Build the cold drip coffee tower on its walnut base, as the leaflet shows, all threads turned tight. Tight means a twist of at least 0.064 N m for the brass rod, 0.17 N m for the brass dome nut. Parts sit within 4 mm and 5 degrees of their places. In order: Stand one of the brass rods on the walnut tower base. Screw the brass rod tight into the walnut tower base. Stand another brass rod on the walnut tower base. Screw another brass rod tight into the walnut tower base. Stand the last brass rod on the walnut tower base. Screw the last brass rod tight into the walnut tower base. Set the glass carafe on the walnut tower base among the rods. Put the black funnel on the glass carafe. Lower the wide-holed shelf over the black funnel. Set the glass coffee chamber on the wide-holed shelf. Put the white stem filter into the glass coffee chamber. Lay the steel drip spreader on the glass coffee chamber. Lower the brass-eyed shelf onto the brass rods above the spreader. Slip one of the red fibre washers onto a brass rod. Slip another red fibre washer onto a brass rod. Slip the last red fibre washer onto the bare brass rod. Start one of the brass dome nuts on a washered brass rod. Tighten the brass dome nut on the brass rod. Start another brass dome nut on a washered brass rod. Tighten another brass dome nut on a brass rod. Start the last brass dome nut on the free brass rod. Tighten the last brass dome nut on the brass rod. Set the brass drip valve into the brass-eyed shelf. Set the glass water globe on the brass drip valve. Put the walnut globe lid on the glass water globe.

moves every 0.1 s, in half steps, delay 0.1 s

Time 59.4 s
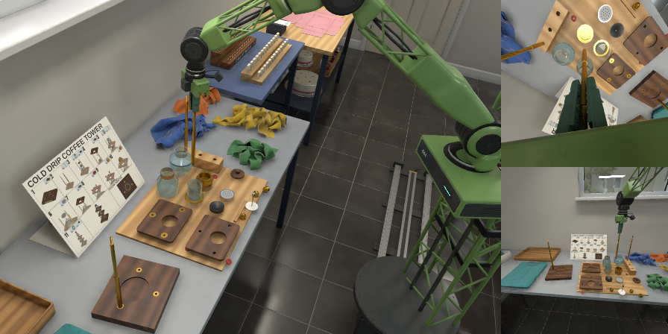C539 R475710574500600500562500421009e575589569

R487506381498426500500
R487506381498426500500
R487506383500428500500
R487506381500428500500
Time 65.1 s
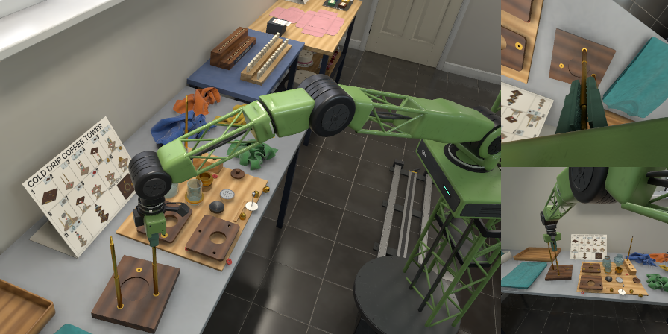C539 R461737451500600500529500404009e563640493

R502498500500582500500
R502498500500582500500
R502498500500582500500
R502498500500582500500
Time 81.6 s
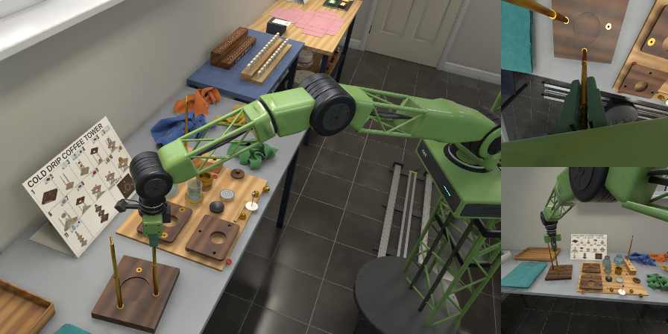C539 R461737451500600500483500598010e563640493

R500500500500518500500
R500500500500550500500
R500500500500574500500
R500500500500580500500
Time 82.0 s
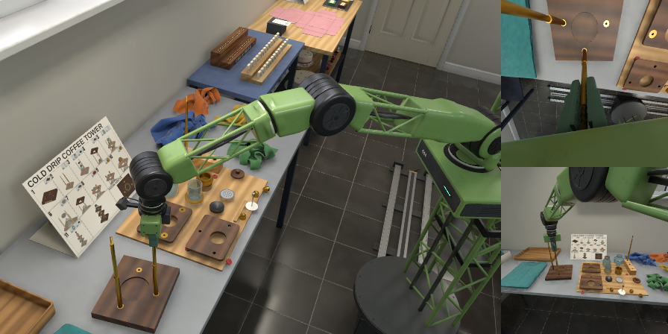C539 R461737451500600500500500600009e563639493

R500500500500580500500
R500500500500582500500
R500500500500582500500
R500500500500582500500
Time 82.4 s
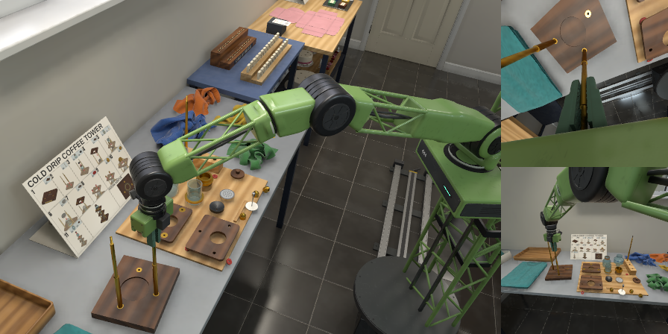C539 R461737451500600500557500582009e563640493

R500500502500582500500
R500500502500582500500
R500500502500580500500
R500500502500580500500
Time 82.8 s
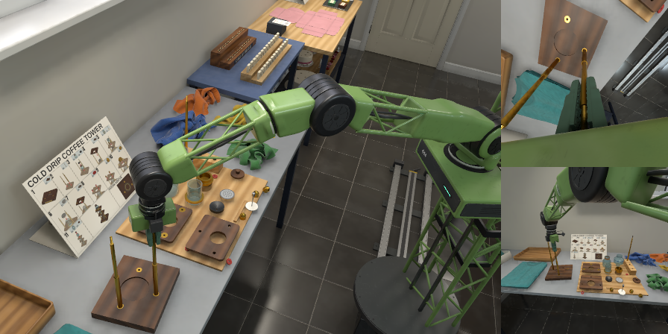C539 R461737451500600500594500533009e563640493

R502500502500582500500
R502500502500582500500
R502500502500582500500
R502500502500582500500
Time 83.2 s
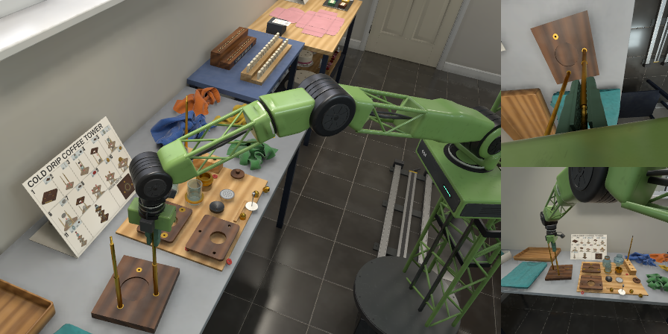C539 R461737451500600500596500473009e563640493

R502500502500580500500
R502500502500580500500
R502500502500582500500
R502500502500582500500
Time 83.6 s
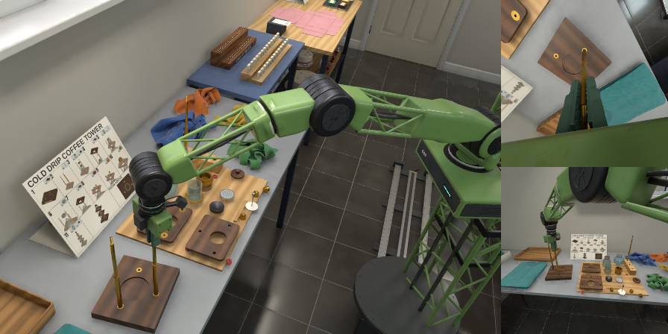C539 R461737451500600500563500423009e563640493

R502500502500582500500
R502500500500582500500
R502500500500580500500
R502500500500580500500
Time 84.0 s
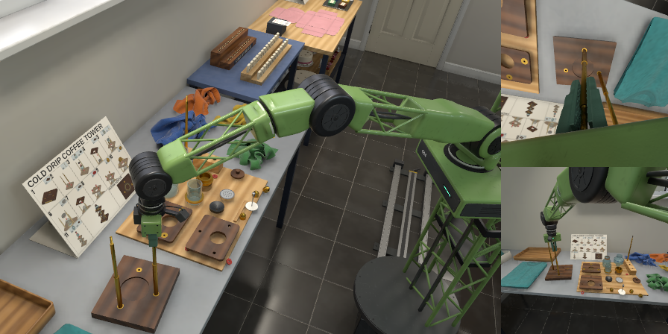C539 R461737451500600500506500400009e563640493

R502500500500582500500
R502500500500582500500
R502500500500582500500
R502500500500582500500
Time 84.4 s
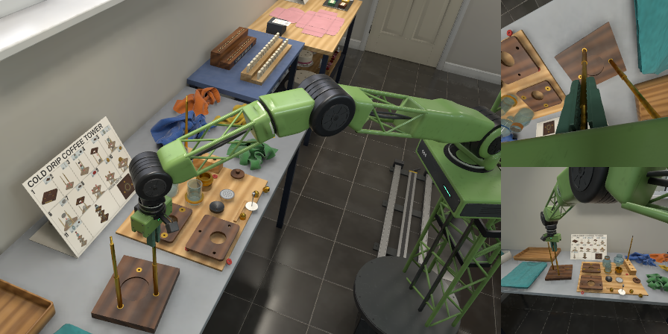C539 R461737451500600500448500415009e563640493

R502500500500580500500
R502500500500580500500
R502500500500582500500
R502500498500582500500
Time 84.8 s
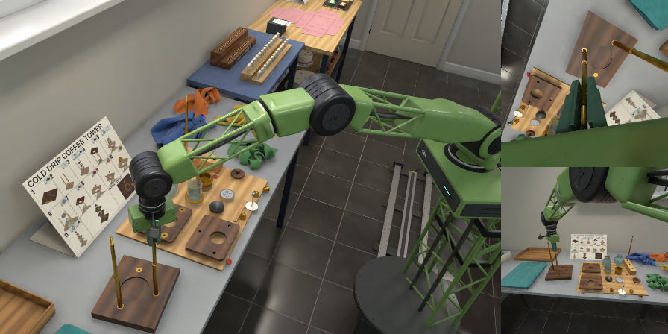C539 R461737451500600500408500460009e563640494

R502500498500582500500
R502500498500580500500
R500500500500580500500
R500500500500582500500
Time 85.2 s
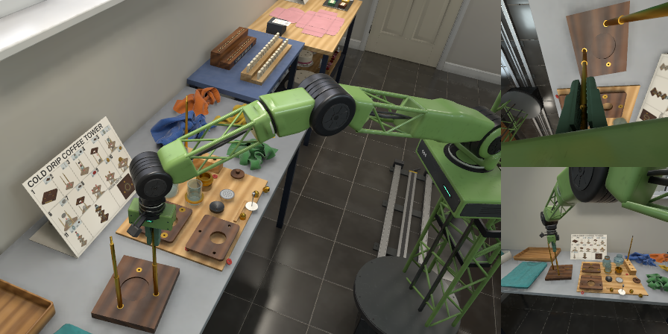C539 R461737451500600500401500513009e563640493

R500500500500582500500
R500500498500582500500
R500500498500562500500
R500500500500530500500
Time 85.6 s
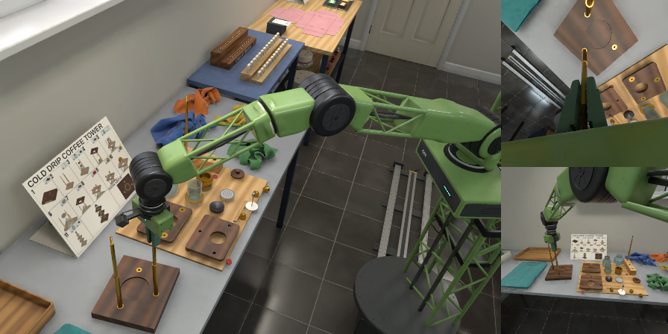C539 R461737451500600500432500574009e563640493

R500500500
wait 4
R500502500
hold
hold
R500502500500500500510
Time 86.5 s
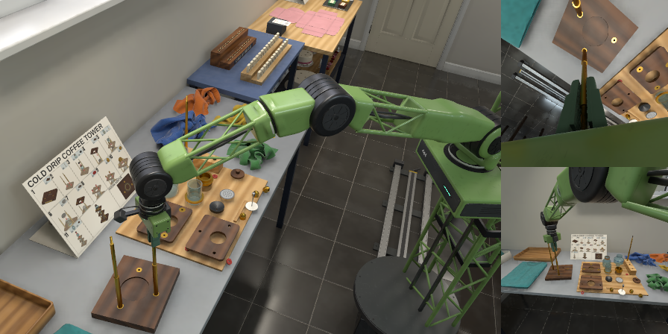C539 R461737451500600500443500582009e563640493

R500502500500500500508
hold
hold
R500500500500482500500
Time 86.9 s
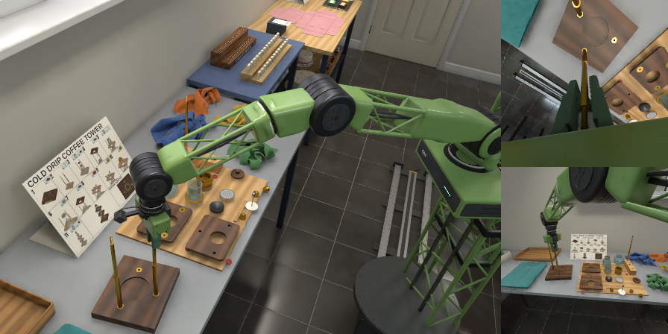C539 R461738451500600500443500582017e563640493

R500500500500448500500
R500500500500426500500
R500500500500420500500
R500500500500420500500
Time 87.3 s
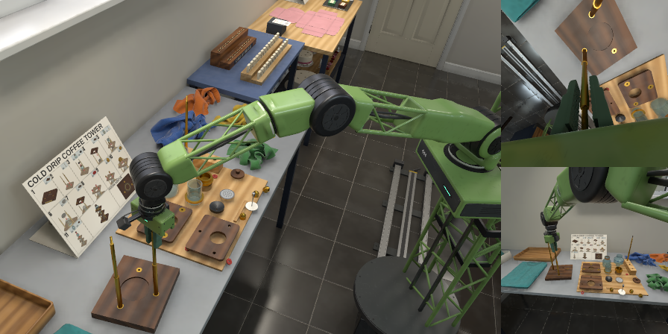C539 R461738451500600500419500559017e563640493

R500500500500418500500
R500500500500418500500
R500500500500418500500
R500500500500420500500
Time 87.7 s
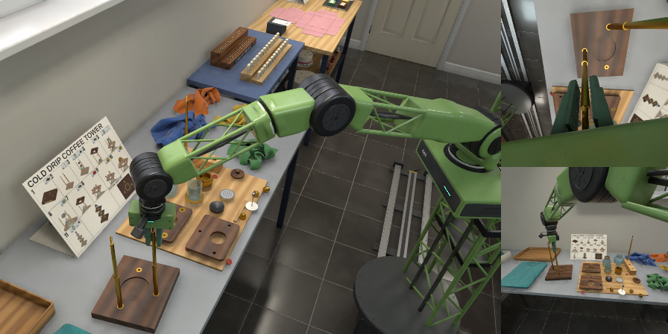C539 R461738451500600500400500494017e563640493

R500500500500420500500
R500500500500418500500
R500500500500418500500
R500500500500418500500
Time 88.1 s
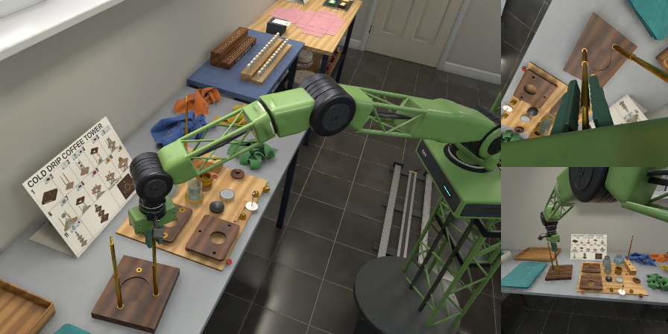C539 R461738451500600500417500443017e563640493

R500500500500420500500
R500500500500420500500
R500500500500418500500
R500500500500418500500
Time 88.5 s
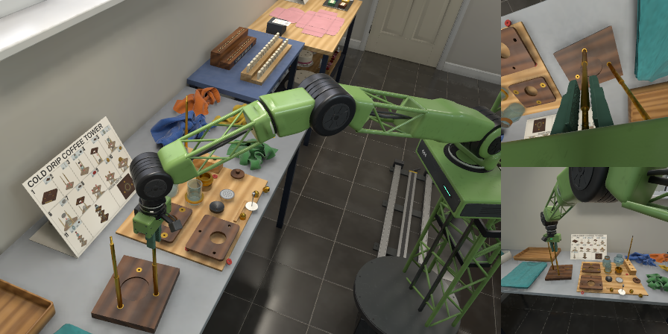C539 R461738451500600500472500404017e563639493

R500500500500418500500
R500500500500420500500
R500500500500420500500
R500500500500418500500
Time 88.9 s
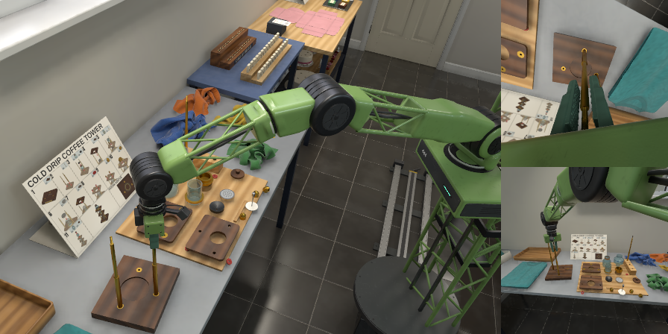C539 R461738451500600500533500406017e563640494

R500500500500418500500
R500500500500418500500
R500500500500418500500
R500500500500420500500
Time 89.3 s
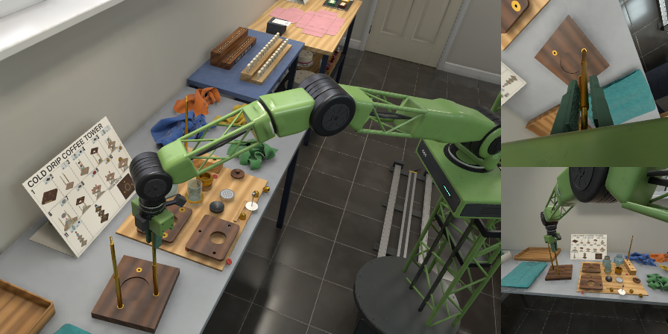C539 R461738451500600500577500436017e563640494

R500500500500420500500
R500500500500418500500
R500500500500418500500
R500500500500420500500
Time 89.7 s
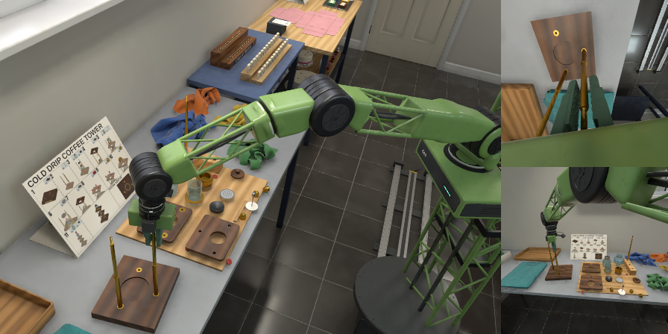C539 R461738451500600500600500500017e563640494

R500500500500420500500
R500500500500418502500
R500498500500418502500
R500498500500418500500
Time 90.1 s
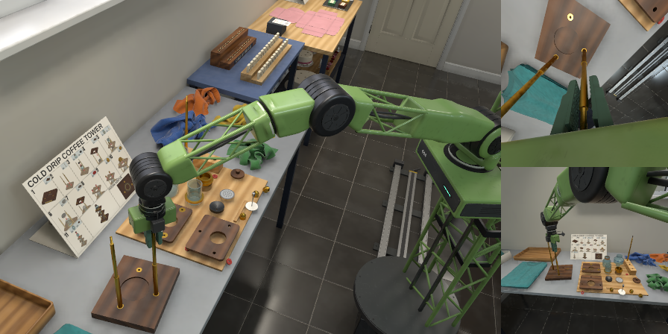C539 R461738451500600500582500558017e563640493

R500502500500418500500
R500502500500420500500
R500498500500420500500
R500500500500418500500
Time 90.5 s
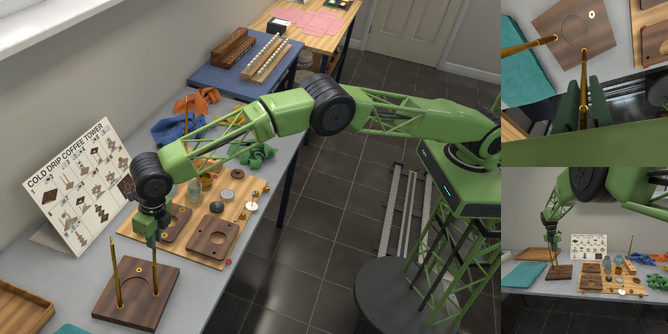C539 R461738451500600500541500591017e563640493

R500502500500418500500
R500500500500438500500
R500500500500470500500
hold
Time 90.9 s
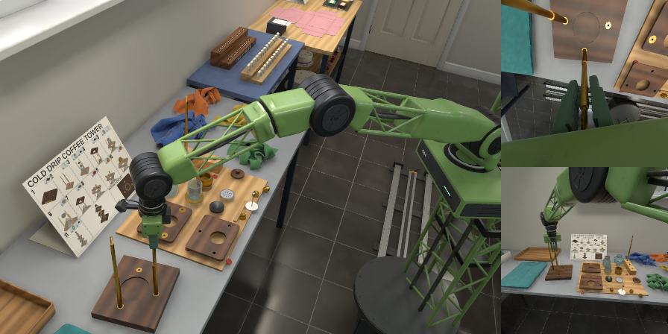C539 R461738451500600500483500599017e563640493

hold
R500500500500500500483
hold
hold
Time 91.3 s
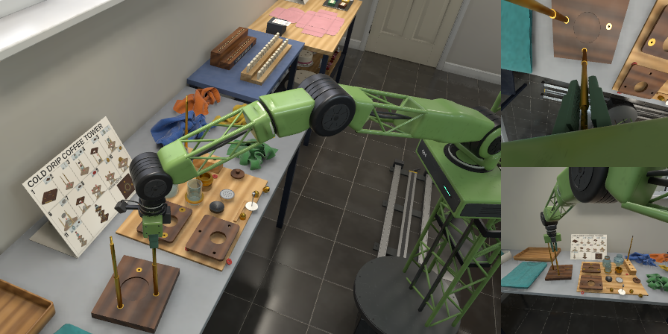C539 R461738451500600500482500598010e563640493

hold
hold
hold
R500500500500520500500
R500500500500552500500
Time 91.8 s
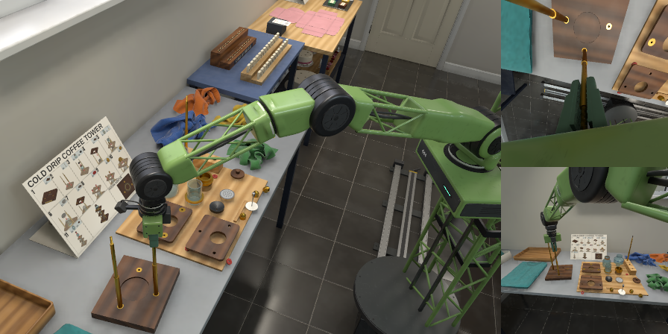C539 R461738451500600500482500598009e563640493

R500500500500574500500
R500500500500580500500
R500500500500580500500
R500500500500582500500
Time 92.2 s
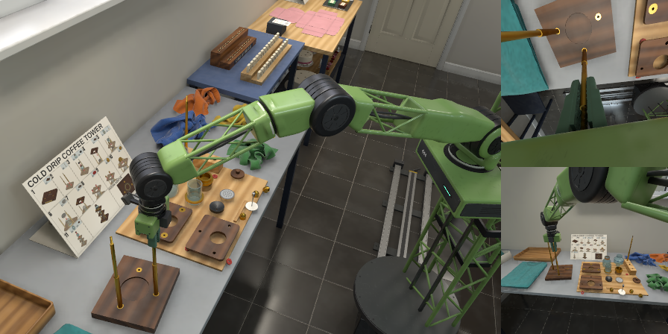C539 R461738451500600500530500595009e563640493

R500500500500582500500
R500500500500582500500
R500500502500582500500
R500500502500580500500
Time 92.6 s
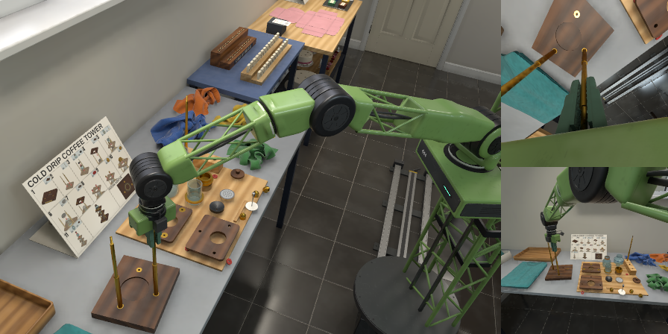C539 R461738451500600500575500566009e563640493

R500500502500580500500
R500500502500582500500
R500500502500582500500
R502500502500582500500
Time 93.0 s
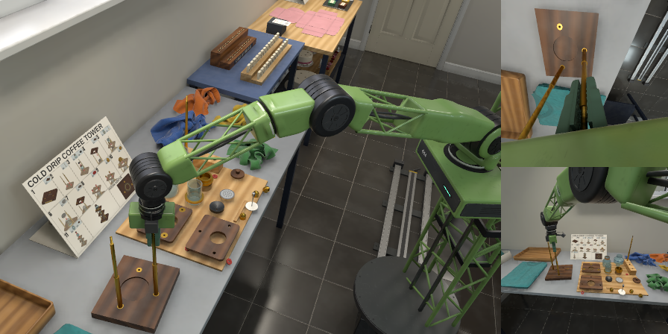C539 R461738451500600500599500511009e563640493

R502500502500582500500
R502500502500580498500
R502500502500580498500
R502500502500582498500
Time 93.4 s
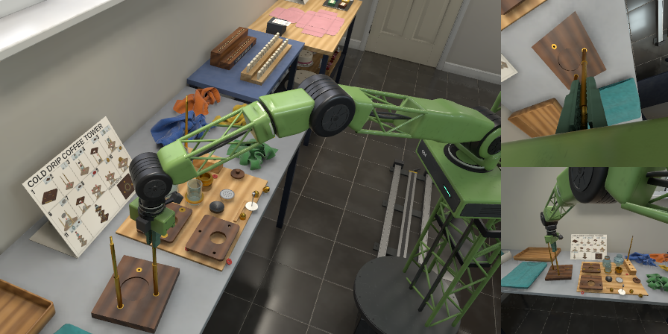C539 R461738451500600500584500445009e563640493

R502500502500582498500
R502500502500582498500
R502500500500582498500
R504500500500580498500
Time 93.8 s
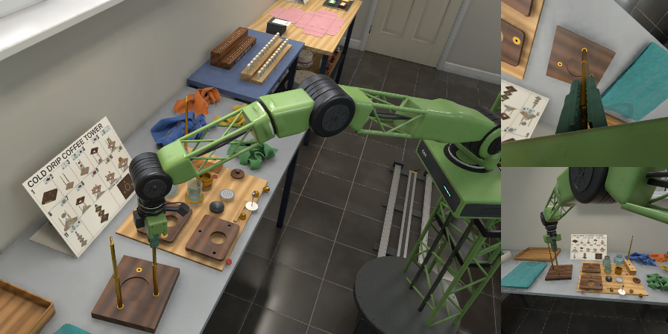C539 R461738451500600500544500410009e563640493

R504500500500580498500
R502500500500582498500
R502500500500582498500
R502500500500582498500
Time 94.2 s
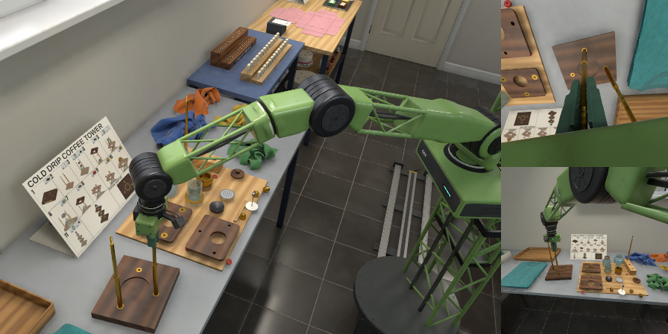C539 R461738451500600500476500403009e563640493

R502500500500582500500
R502500500498580500500
R502500500498580498500
R502500498500582498500
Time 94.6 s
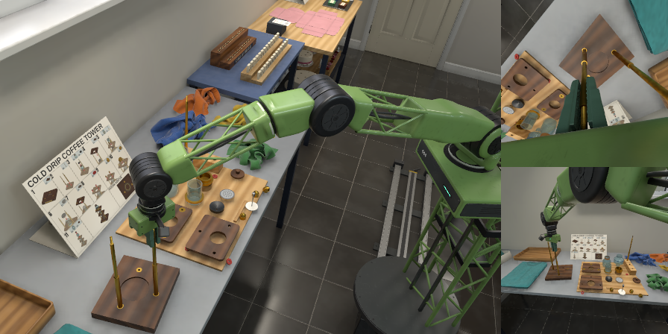C539 R461738451500600500424500434009e563640494

R502500498500582500500
R502500498498582500500
R502500498498580500500
R500500498500580500500
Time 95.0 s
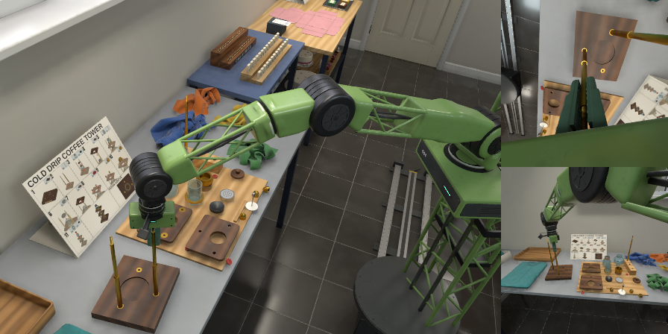C539 R461738451500600500402500483009e563640493

R500500498498582500500
R500500498498582500500
R500500498500582500500
R500500498498582500500
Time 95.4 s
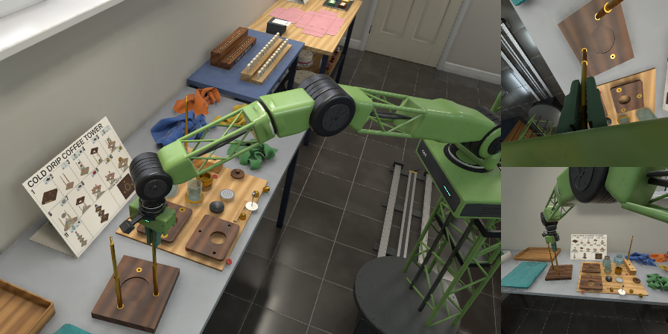C539 R461738451500600500413500549009e563640493

R500500498498562500500
R500500498500530500500
hold
hold
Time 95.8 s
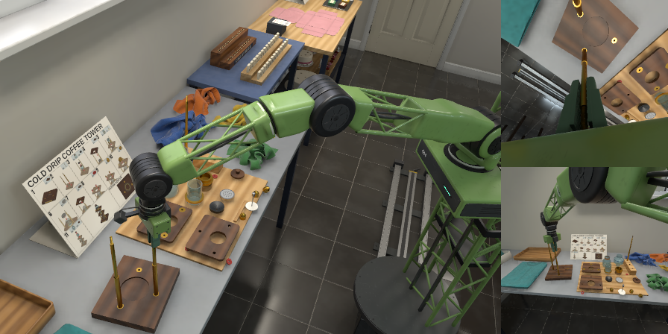C539 R461738451500600500442500581009e563640493

R500500500498498500510
R500500500498500500508
R500500500500500500500
hold
